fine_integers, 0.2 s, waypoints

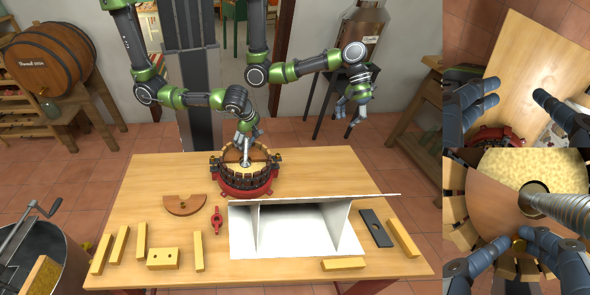R 311 114 119, 7 -10 -99, 29 -95 11, 13, tips 0 -16 144, 12 11 146, -12 17 147. L 382 500 213, 0 0 -100, 100 8 0, 40, tips 0 29 146, 12 -27 147, -12 -28 147. Base. Camera 916 -142 730, -71 18 -68, 28 96 -3
31086,11361,11860,29993,4481,794,1267,0,-1576,14443,1152,1114,14605,-1152,1689,14676,38183,49963,21313,-21267,-23086,-47,3963,0,2908,14566,1151,-2750,14682,-1151,-2781,14656,0,0,0

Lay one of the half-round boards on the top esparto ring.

31141,11354,11858,29986,4481,791,1457,0,-1550,14444,1152,1236,14610,-1151,1817,14678,38193,49909,21337,-21267,-23086,-50,4004,0,2932,14570,1152,-2783,14689,-1152,-2674,14659,-25,65,0
